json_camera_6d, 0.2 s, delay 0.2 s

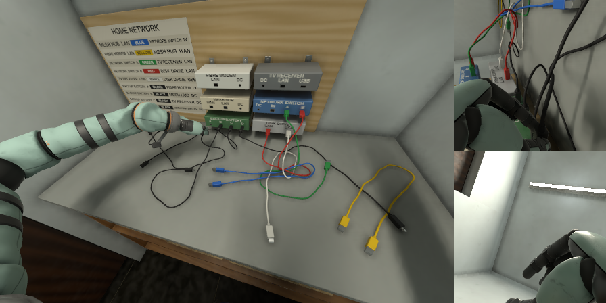R 112 -324 -43, -55 -77 33, -37 -13 -92, 16, tips 13 20 104, 13 60 105, 6 36 62. L -88 -73 560, 25 -3 97, -96 -13 25, 1, tips 13 -30 104, 14 -49 105, 5 -38 53. Base. Head 17 27. Camera 414, -9 -71 -70
{"right": {"position": [0.112, -0.324, -0.043], "rotation": [-0.753, 0.624, 0.210, -0.365, -0.131, -0.922], "gripper": 0.016, "thumb": [0.013, 0.020, 0.104], "index": [0.013, 0.060, 0.105], "middle": [0.006, 0.036, 0.062]}, "left": {"position": [-0.088, -0.073, 0.560], "rotation": [-0.117, 0.992, 0.056, -0.961, -0.127, 0.246], "gripper": 0.001, "thumb": [0.013, -0.030, 0.104], "index": [0.014, -0.049, 0.105], "middle": [0.005, -0.038, 0.053]}, "base": [0.000, 0.000, 0.000], "head": [0.291, 0.476]}

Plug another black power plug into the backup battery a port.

{"right": {"position": [0.112, -0.323, -0.043], "rotation": [-0.752, 0.625, 0.210, -0.365, -0.130, -0.922], "gripper": 0.016, "thumb": [0.013, 0.020, 0.104], "index": [0.013, 0.060, 0.105], "middle": [0.006, 0.037, 0.061]}, "left": {"position": [-0.082, -0.074, 0.578], "rotation": [-0.117, 0.991, 0.058, -0.960, -0.128, 0.248], "gripper": 0.000, "thumb": [0.013, -0.033, 0.103], "index": [0.014, -0.046, 0.104], "middle": [0.005, -0.038, 0.055]}, "base": [0.000, 0.000, 0.000], "head": [0.291, 0.476]}
